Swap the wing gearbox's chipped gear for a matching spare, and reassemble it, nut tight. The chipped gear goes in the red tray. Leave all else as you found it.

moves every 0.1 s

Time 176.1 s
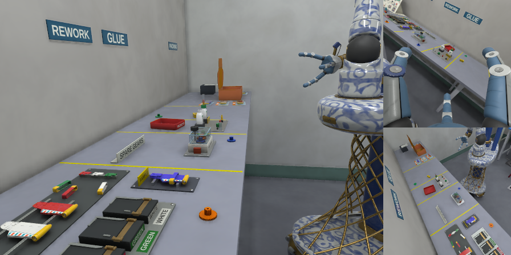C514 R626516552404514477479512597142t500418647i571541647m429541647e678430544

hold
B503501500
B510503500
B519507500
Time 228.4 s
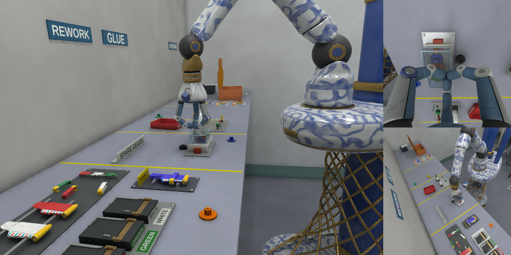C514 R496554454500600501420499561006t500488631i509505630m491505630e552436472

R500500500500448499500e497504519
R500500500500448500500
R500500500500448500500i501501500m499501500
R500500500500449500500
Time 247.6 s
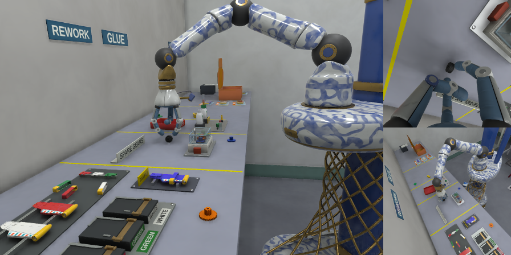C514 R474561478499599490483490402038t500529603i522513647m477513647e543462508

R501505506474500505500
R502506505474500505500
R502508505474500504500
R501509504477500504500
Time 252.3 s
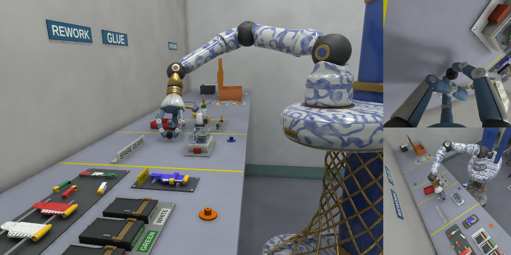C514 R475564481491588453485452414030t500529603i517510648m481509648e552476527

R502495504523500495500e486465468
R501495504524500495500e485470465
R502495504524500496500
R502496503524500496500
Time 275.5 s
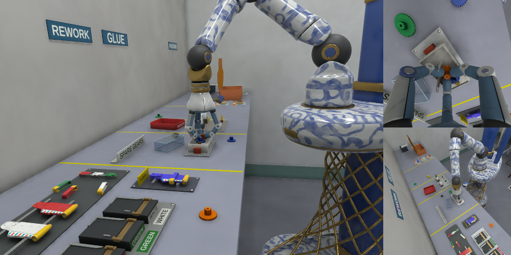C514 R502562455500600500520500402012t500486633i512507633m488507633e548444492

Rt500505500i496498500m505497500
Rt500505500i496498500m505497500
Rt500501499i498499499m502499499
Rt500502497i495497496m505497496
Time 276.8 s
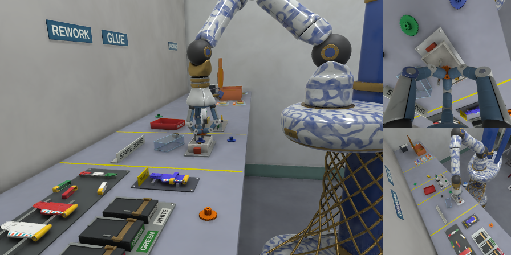C514 R502557455500600500520500402005t500489632i509505632m491505632e551441492

R493475519500497500500e514494515
R488478532500495500500
R483483541500494500500
R481488545500493500500
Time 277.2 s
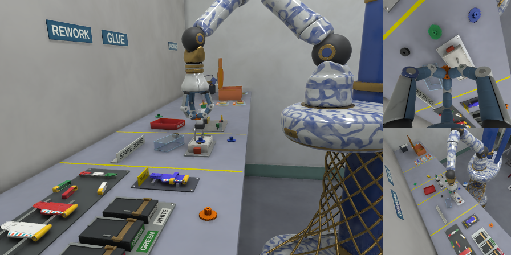C514 R497547467500600500526500404005t500489632i509505632m491505632e557440500

R480492548500492500500
R481495549500493500500
R481498549501493500500
R480500549501492500500
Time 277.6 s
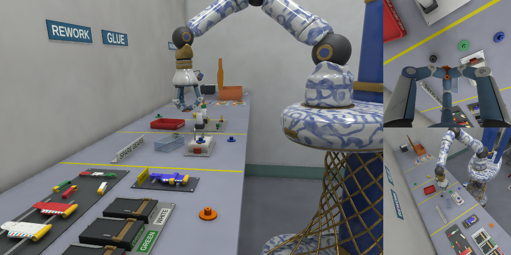C514 R489545488500600499537499407005t500489632i509505632m491505632e558445509

R480503549501492500500e496521521
R481505549501492500500e495524520
R481507548501492501500
R481510547501493501500
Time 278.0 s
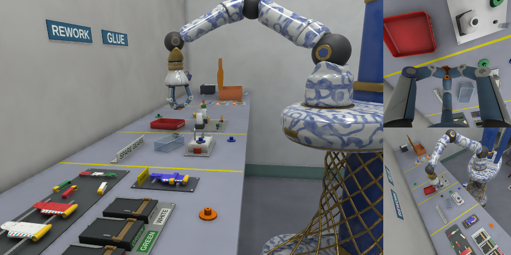C514 R480547509500600499548499412005t500489632i509505632m491505632e555456517

R482514546501493500500
R482519545501493500500
R484525539501494501500
R487530531501495501500
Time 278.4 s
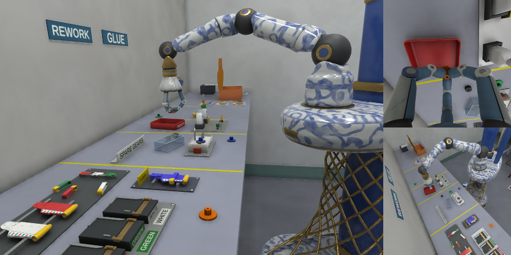C514 R472554528501600499557499418005t500489632i509505632m491505632e550469522

R492532518
R496531507501499501500
R499523501
R500514499
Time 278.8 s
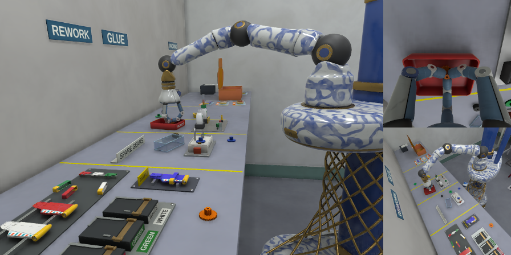C514 R470567533500600500559500419005t500489632i509505632m491505632e546479522

R500509499
R500507500
hold
hold
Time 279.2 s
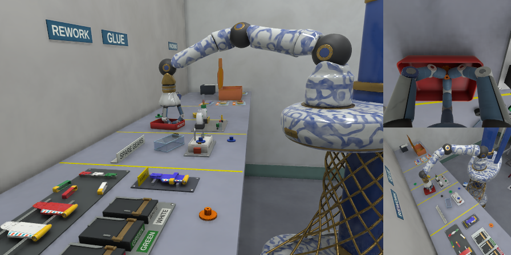C514 R470569533500600500559500419005t500489632i509505631m491505631e546480522

Rt500503499i496498498m504498498
R500503500t500500501i499500500m501500500
Rt500499500i501500500m499500500
R500502500t500498500i502501500m498501500
Rt500497500i502501500m498501500
R500500500t500497500i503502500m497501500
R500495499t500496501i503502501m497502501e501500502
R500487498t500496501i503502501m497502501
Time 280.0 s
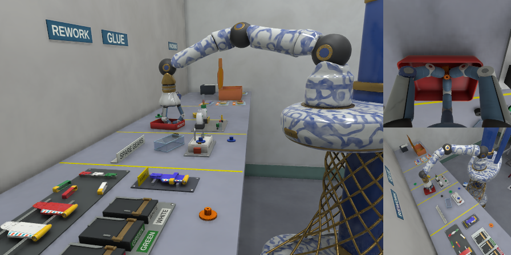C514 R470569533500600500559500419013t500485632i513507631m488507631e546480523

R501477491t500498501
R503470482m498501501
R505469468500501500500
R507472457
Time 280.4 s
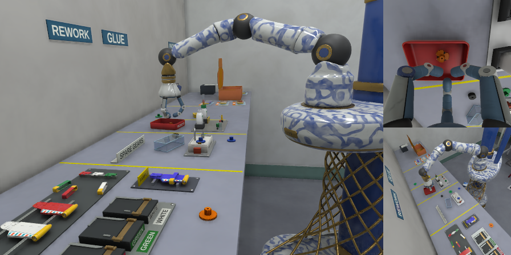C514 R471558525499600500559501419017t500483633i514508632m486508632e549470521

R508478450499502499500
R509483448499502499500e503477487
R509486447499502500500i500500501e502479486
R509488446499502500500e500481484
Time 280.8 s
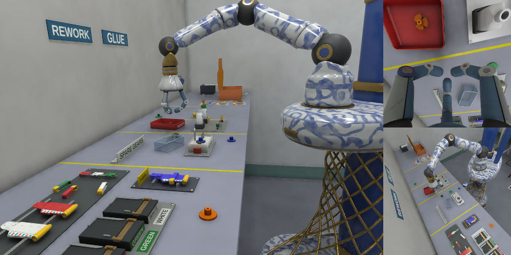C514 R476550503499600500556501417017t500483633i514508632m486508632e551458515

R509490446e498484482
R509491445499502499500e497486480
R510493445e496487479
R510494446499502500500e494489479
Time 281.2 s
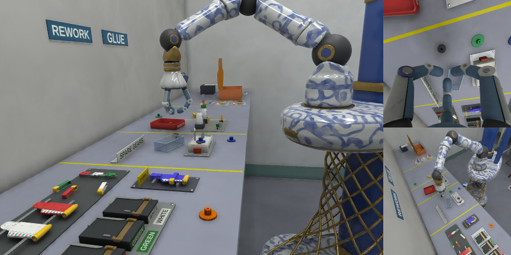C514 R480546480500600500554500416017t500483633i514508633m486508632e549451506

R509495446e493491478
R510496445500502500500e492493476
R510497445
R509497446499502500500
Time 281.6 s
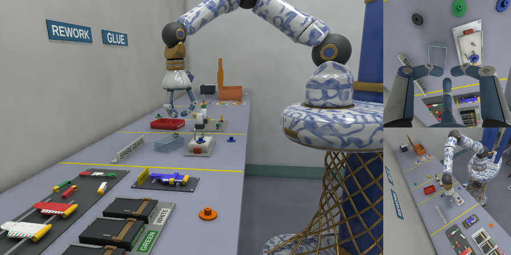C514 R484544456499600501552501414017t500483633i514508633m486508632e546448496

R510498445
R510499445499502499500
R510500445
R509501446500502500500
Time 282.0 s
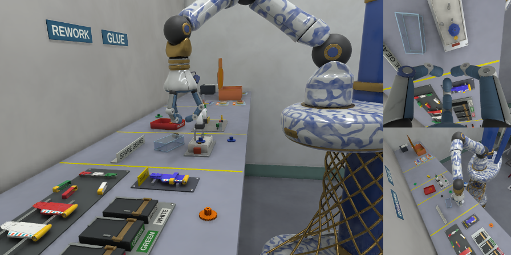C514 R489544432500600500550500413017t500483633i514508633m486508632e542447483

R510502446
R510503445499502500500e489509469
R510504446499502500500e489511469
R510505447e491512466
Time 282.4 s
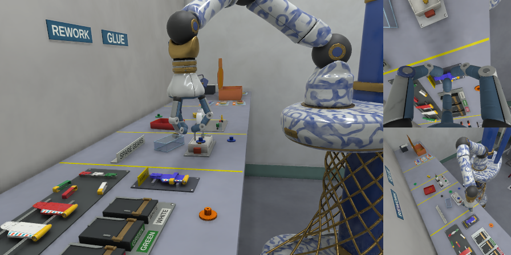C514 R492545412500600500547500412017t500483633i514508633m486508632e538451468

R510506446500502500500e493513463
R510507446e494516461
R509509446499502501500
R510511447499502501500
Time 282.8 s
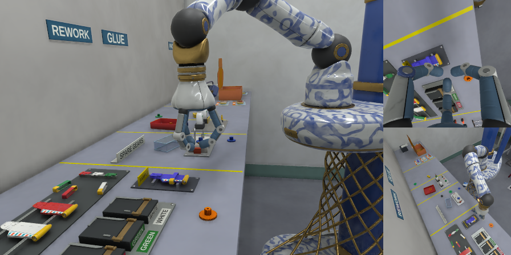C514 R497548386500600500544500410017t500483633i514508633m486508633e535457451

R510514448
R509517451500501500500
R508521459500502501500
R506523470
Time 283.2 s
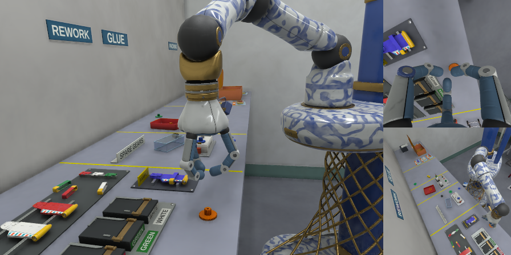C514 R501556365501600501542501409017t500483633i514508633m486508633e536468433

R503518484
R500511495499500500500
R500505499
R500502500
